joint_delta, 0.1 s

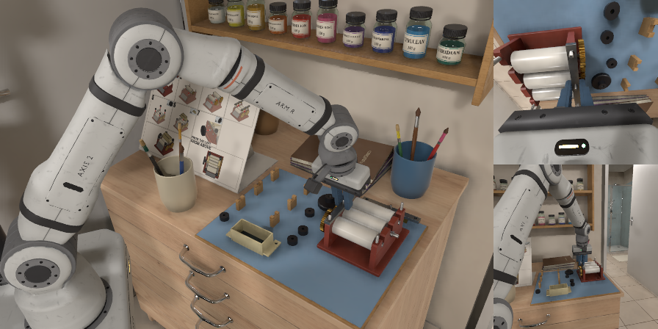R joints -1 32 97 13 39 -43, 664 41 104, 21 14 -97, -57 82 0, 13. Torso joints 356. Camera 295 -613 722, 19 80 -57, 96 -27 -7

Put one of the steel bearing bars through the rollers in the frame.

R500501499499501501515
